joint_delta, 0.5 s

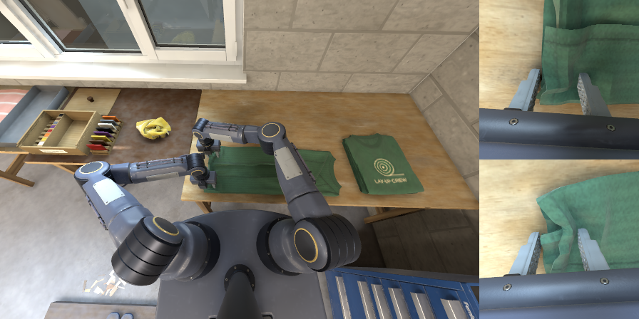R joints -8 102 55 52 -89 77 -111, 518 121 774, 0 -8 -100, -7 -99 8, 44. L joints 50 88 55 121 -112 75 73, 346 136 774, 0 -7 -100, -7 -99 7, 45. Torso joints 587. Base. Head -2 61. Camera 38 -1 1582, 48 -2 -87, -4 -100 0

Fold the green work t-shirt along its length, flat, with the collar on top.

R503500496504500500501493 L501504498498499494498494 B500500500 E500500
